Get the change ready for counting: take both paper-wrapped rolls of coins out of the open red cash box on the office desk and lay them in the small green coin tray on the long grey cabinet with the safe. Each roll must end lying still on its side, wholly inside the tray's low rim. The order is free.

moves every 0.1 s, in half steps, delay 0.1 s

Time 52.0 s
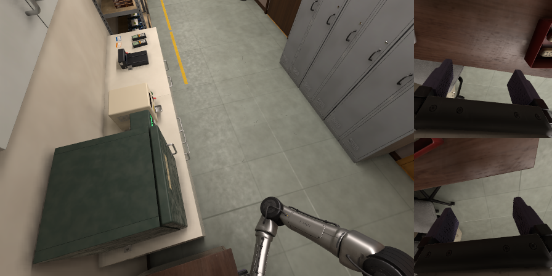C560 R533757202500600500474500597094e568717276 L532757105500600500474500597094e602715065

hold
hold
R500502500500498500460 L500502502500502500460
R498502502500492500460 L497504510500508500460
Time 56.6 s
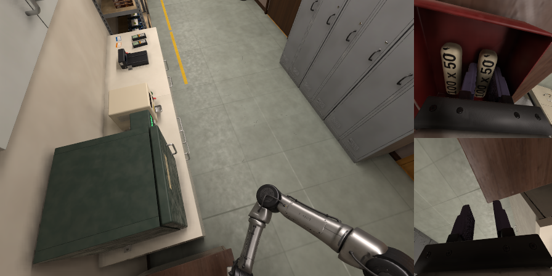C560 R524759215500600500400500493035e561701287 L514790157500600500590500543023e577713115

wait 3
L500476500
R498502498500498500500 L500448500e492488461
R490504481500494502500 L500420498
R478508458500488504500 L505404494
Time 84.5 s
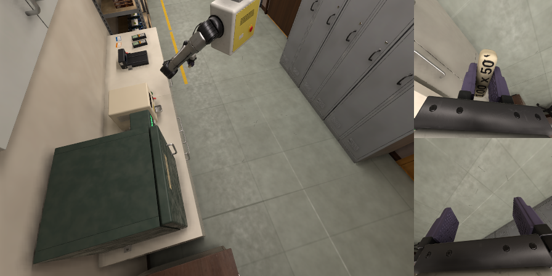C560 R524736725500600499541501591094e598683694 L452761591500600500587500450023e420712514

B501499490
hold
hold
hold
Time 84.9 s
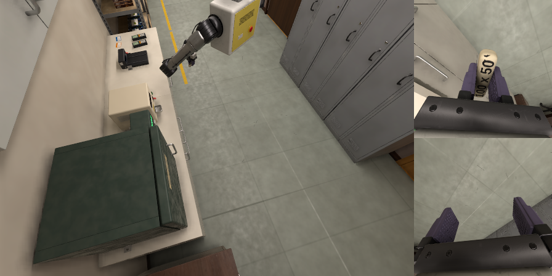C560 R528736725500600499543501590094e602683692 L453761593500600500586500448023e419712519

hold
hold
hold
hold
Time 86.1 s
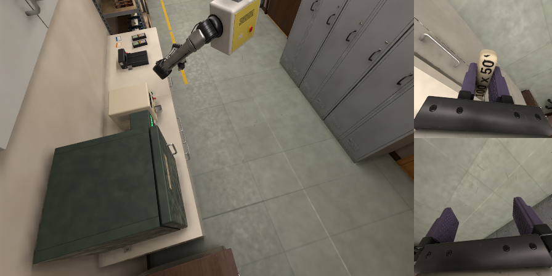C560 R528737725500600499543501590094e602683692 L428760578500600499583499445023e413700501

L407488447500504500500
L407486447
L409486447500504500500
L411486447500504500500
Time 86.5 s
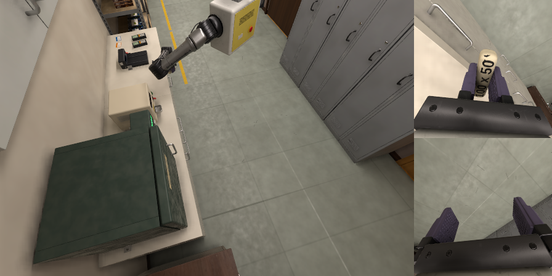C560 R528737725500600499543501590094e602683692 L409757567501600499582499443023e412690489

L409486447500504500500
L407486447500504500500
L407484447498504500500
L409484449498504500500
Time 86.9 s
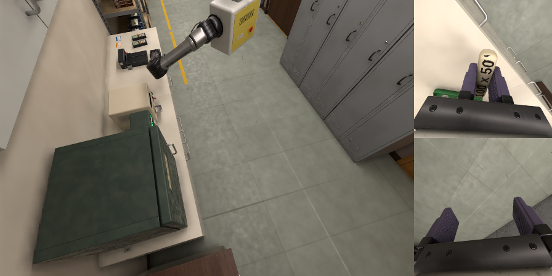C560 R528737725500600499543501590094e602683692 L389755555501600499580499440023e412682482

L409486447500504500500
L409486447500504500500
L409484447500504500500
L409484449500504500500e491488509
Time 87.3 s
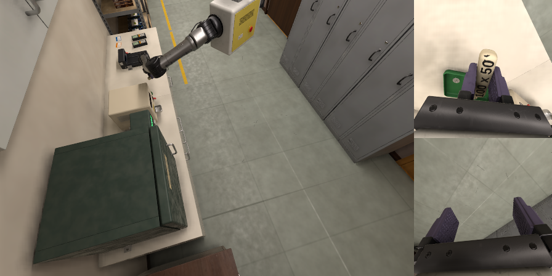C560 R528737725500600499543501590094e602683692 L369752543502600499578498437023e412678480

L406486450498504502500e488494519
L408486451498506502500e487500525
L412488451498506500500e487502531
L416490453500506500500
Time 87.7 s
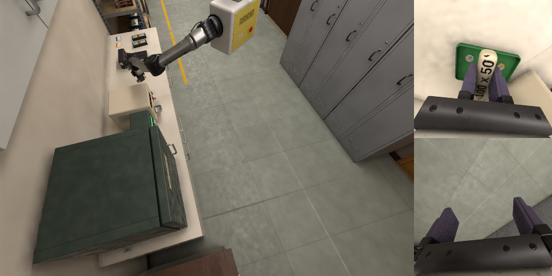C560 R528736725500600499543501590094e602683692 L350749532502600498575497434023e409677483

L433494465500506500500
L454496477
L477500490498502502500
hold
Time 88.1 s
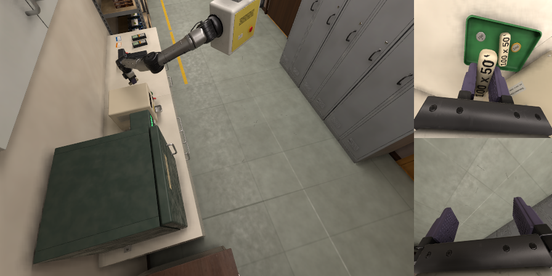C560 R528736725500600499543501590094e602683692 L337748525503600498573497432023e407679491

hold
hold
L503520506
L507546513
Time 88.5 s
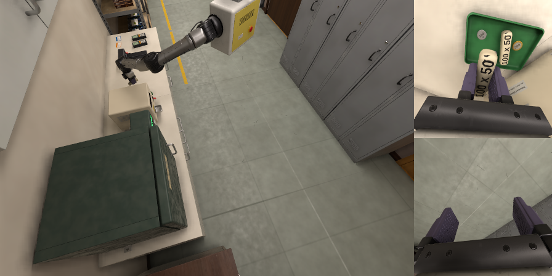C560 R528736725500600499543501590094e602683692 L337749525502600498573497432023e406679492

L509572513
L507584509
L504572502
L502550498500500500500
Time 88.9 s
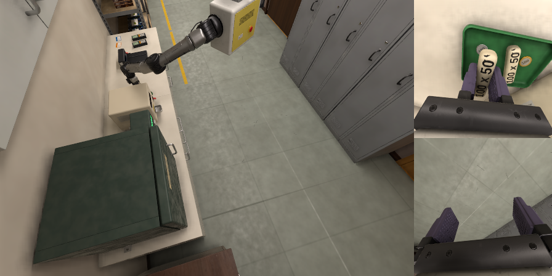C560 R528736725500600499543501590094e602683692 L338762528502600498573497432023e407686498

L498532498
L500524498
L500514500
hold
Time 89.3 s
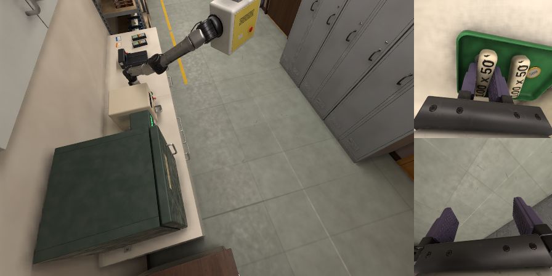C560 R528736725500600499543501590094e602683692 L339772527502600498573497432023e408691504

hold
hold
hold
L500500500500500500510
L500500500500500500509
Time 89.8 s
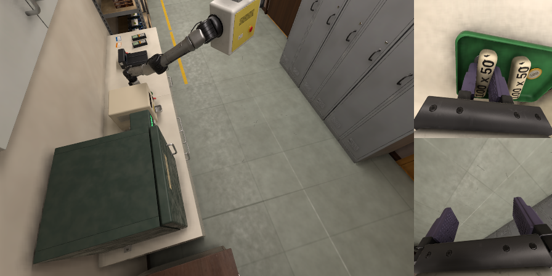C560 R528737725500600499543501590094e602683692 L339772527502600498573497432023e408691504

hold
hold
L500500500
hold
L500488500
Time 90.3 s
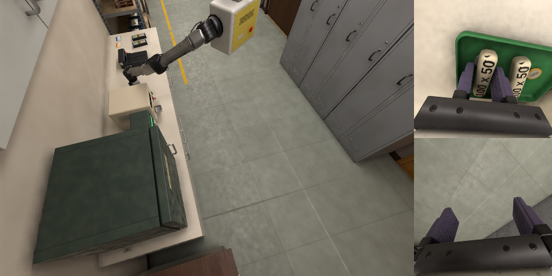C560 R528737725500600499543501590094e602683692 L339772527502600498573497432032e408691504

L500470500
L502446500
L510426505e495454445
L529420507500500500540
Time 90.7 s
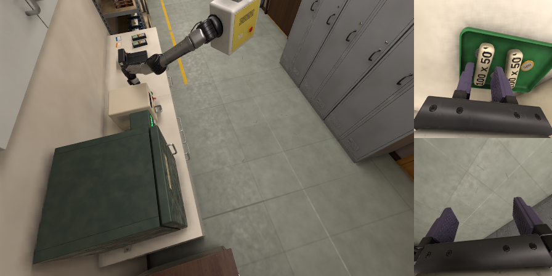C560 R528737725500600499543501590094e602683692 L339764528502600498573497432032e407688499

L555430512500500498540
L579444514500500498540
L591456517502500498540
L591460517502500498540
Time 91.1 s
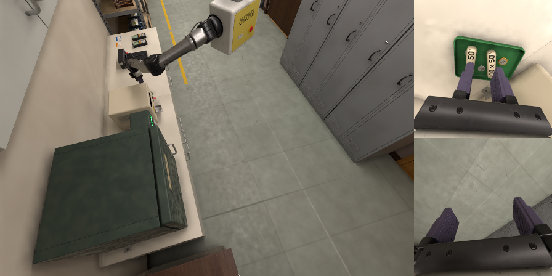C560 R528737725500600499543501590094e602683692 L349751530502600498573497432032e409678483

L587462517500500498540
L573466515500500498540
L553476511500500498538
L532486505
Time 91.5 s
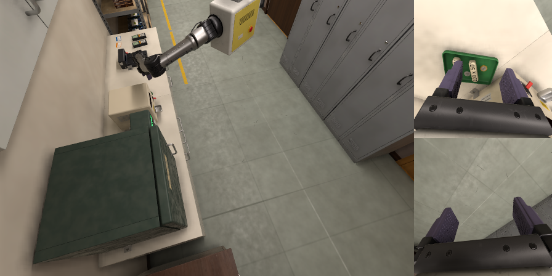C560 R528737725500600499543501590094e602683692 L369742533502600498573497432069e414670472

L514492503
hold
hold
hold
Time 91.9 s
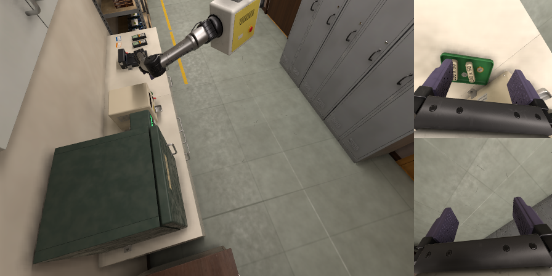C560 R528737725500600499543501590094e602683692 L371740534502600498573497432094e414669471

hold
hold
hold
hold
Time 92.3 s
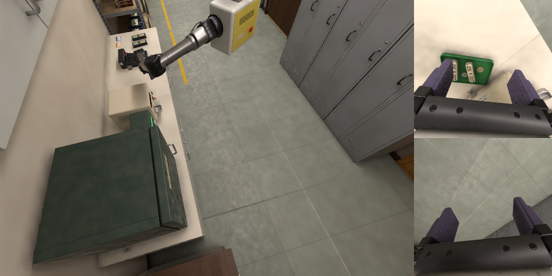C560 R528736725500600499543501590094e602683692 L371740534503600498573497432094e414669471

hold
hold
hold
hold
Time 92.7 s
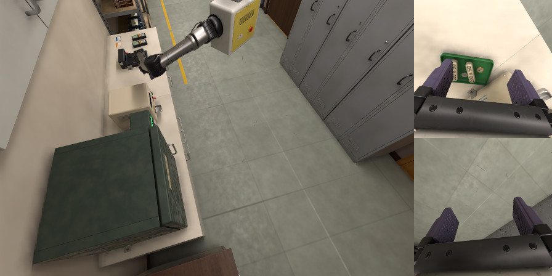C560 R528736725500600499543501590094e602683692 L371740534503600498573497432094e414669471

done
